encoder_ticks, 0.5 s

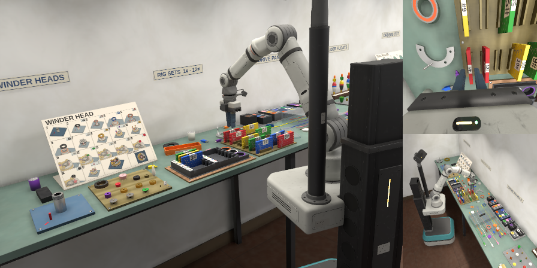R joints -19 28 96 0 56 91, 580 175 83, 0 0 -100, -95 -30 0, 21. Torso joints 383. Base. Camera -875 728 509, 93 -25 -28, -29 -95 -8
1837,2365,3143,2051,2683,3081,21,383,0,0,2048

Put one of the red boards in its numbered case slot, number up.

1837,2382,3154,2050,2655,3082,21,383,0,0,2048
